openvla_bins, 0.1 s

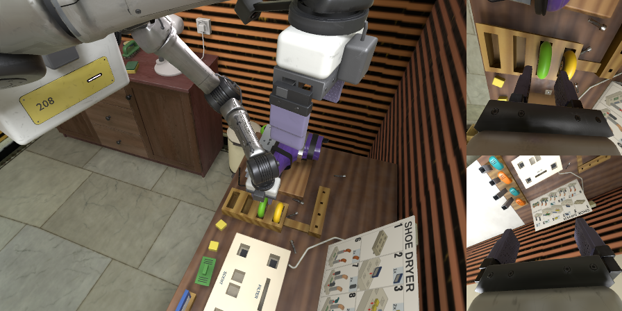R 90 -55 343, 3 70 72, 58 -60 55, 94. L 98 131 930, 10 55 83, 93 24 -28, 40. Base. Camera 878, -3 -70 -72

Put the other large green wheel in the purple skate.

128 128 128 128 128 128 255 129 131 131 128 128 128 108 128 128 128
